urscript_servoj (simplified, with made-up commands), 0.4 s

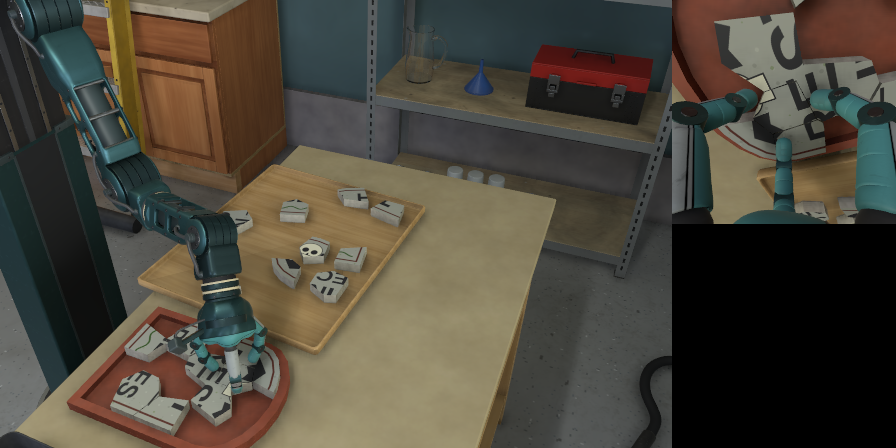R joints 21 30 72 -20 -67 -149, 559 -224 45, 1 0 -100, -64 77 0, 60, tips 0 -38 153, 32 19 152, -34 20 152. Torso joints 718. Base. Camera 1062 -829 899, -36 72 -59, 90 44 -2
servoj([0.3723, 0.5242, 1.2582, -0.3435, -1.1653, -2.6018])
rq_move(152)
set_thumb([0.000, -0.038, 0.153])
set_index([0.032, 0.019, 0.152])
set_middle([-0.034, 0.020, 0.152])
set_torso([0.718])
set_base([0.000, 0.000, 0.0000])

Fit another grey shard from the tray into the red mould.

servoj([0.3491, 0.4716, 1.4670, -0.3281, -1.3140, -2.6534])
rq_move(139)
set_thumb([0.000, -0.040, 0.153])
set_index([0.038, 0.022, 0.153])
set_middle([-0.036, 0.021, 0.153])
set_base([0.000, 0.000, -0.0001])
